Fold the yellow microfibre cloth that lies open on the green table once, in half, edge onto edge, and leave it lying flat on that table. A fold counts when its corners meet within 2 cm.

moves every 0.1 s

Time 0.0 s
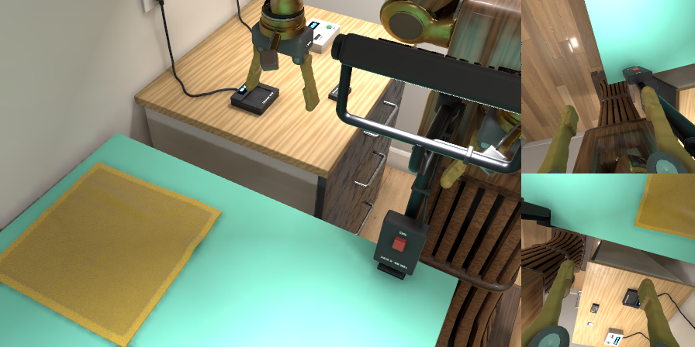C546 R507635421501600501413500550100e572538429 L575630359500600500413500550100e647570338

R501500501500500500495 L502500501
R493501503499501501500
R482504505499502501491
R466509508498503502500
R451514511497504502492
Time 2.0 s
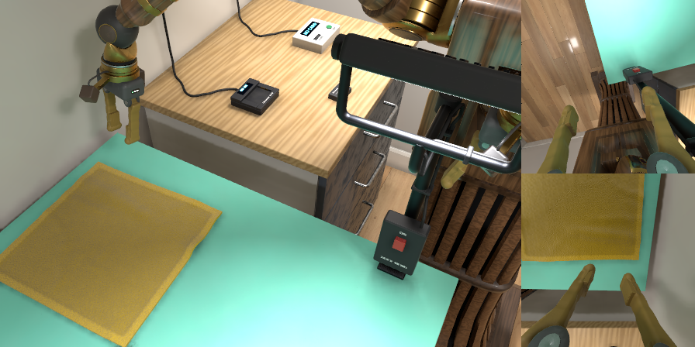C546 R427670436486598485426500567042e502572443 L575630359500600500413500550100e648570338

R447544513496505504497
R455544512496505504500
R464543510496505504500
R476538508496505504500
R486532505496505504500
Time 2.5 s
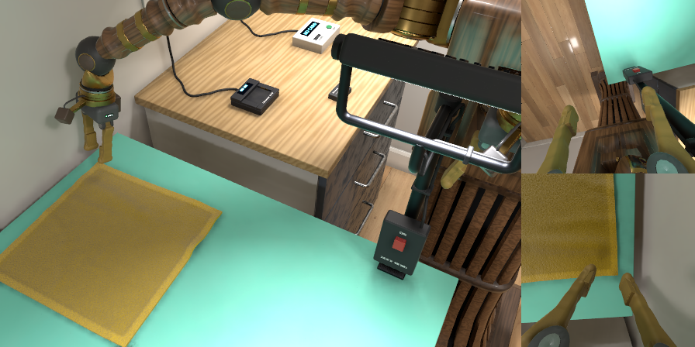C546 R411687439482597482430500571039e491598450 L575630359500600500413500550100e648570338

R494522503
hold
R501504501
hold
hold
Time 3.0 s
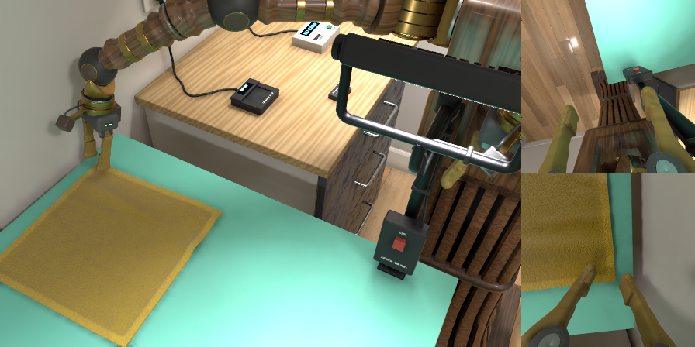C546 R410692440480596481432500573039e490604451 L575630359500600500413500550100e648570338

hold
hold
hold
hold
R504497501
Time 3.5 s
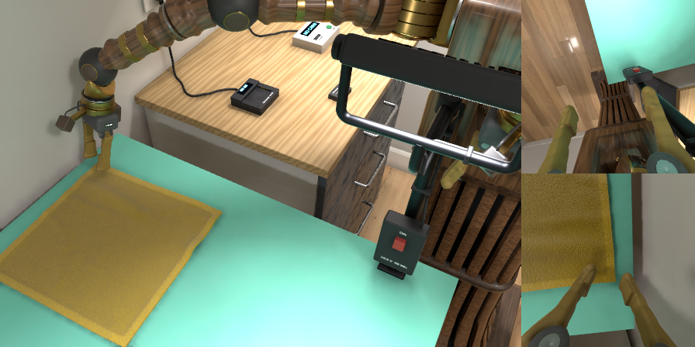C546 R410692440479596480432500573039e490604451 L575630359500600500413500550100e648570338

hold
hold
hold
R504498502
R505503502
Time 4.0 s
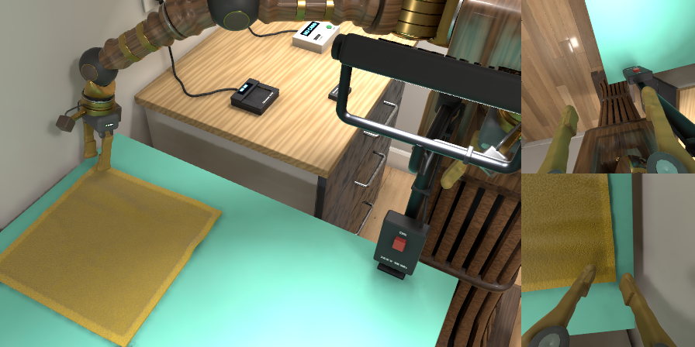C546 R410692439479596480432500573039e490604451 L575630359500600500413500550100e648570338

R506507501501500499500
R505510501
R504509501
R504507501
R504503501500500500491
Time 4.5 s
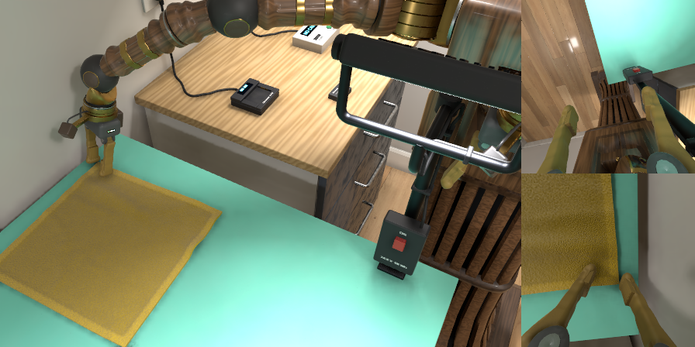C546 R410696439480596481432500573039e490607451 L575630359500600500413500550100e648570338

R505501500
R506501499500500500490
R507501498500500501490
R508500497500500501490
R508500497500500501490
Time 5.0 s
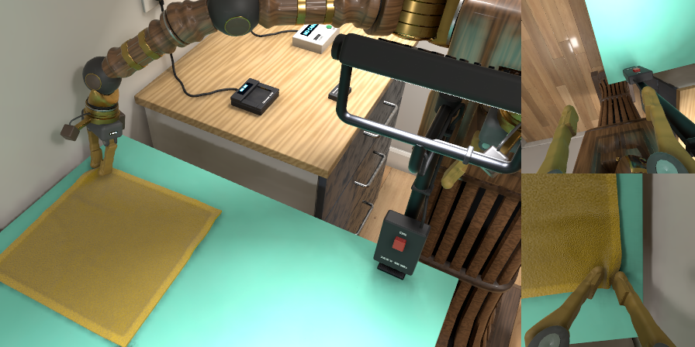C546 R412696438480596481431501573014e490606450 L575630359500600500413500550100e648570338

R508500497500500500492
R508500497501500500495
R508499497
R507499497
hold
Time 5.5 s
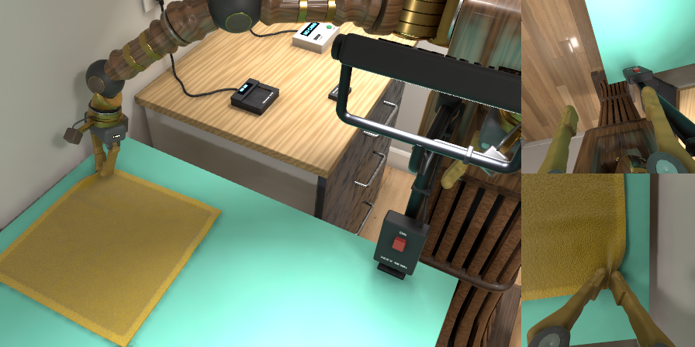C546 R414696436481596481431500573005e490603448 L575630359500600500413500550100e648570338

hold
R503499501500500501490
hold
hold
hold
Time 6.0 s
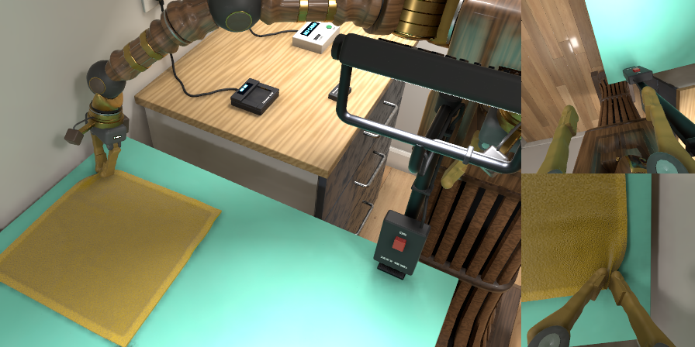C546 R414696435480596481431500573004e491602448 L575630359500600500413500550100e648570338

hold
R504492502501498501500
R507484500503496501500
R511473497505493502500e507483480
R516464494506491503500e511472475
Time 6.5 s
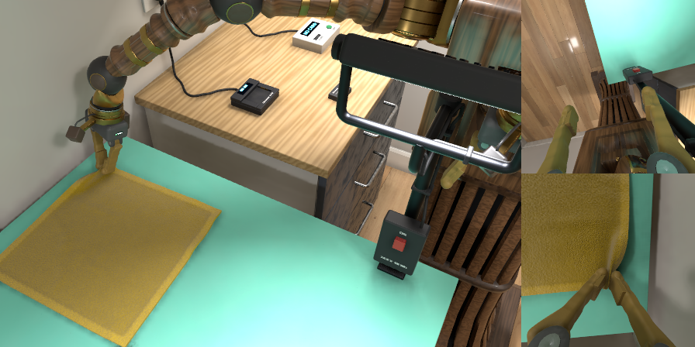C546 R416692435480596483428497569004e491598447 L575630359500600500413500550100e648570338

R524457490507489504500e516461471
R531454487507488504500
R539455484508487504500
R544459482508487503500
R549467479508487503500
